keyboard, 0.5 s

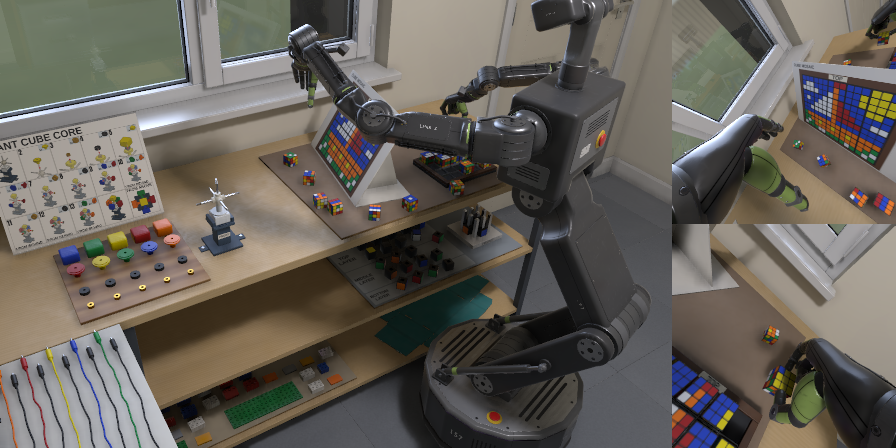R 435 981 2011, -1 100 0, -63 0 77, 19, tips 17 23 107, 17 68 108, 7 45 63, -10 43 56, -22 42 51. L -50 747 1685, 0 100 1, -1 1 -100, 96, tips 15 12 123, 21 -106 124, 4 -106 125, -13 -107 122, -28 -104 102. Base. Camera 1086, 2 58 82, 100 -3 0

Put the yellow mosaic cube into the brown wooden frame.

R> d13 f1 s25 e38 j1 x15
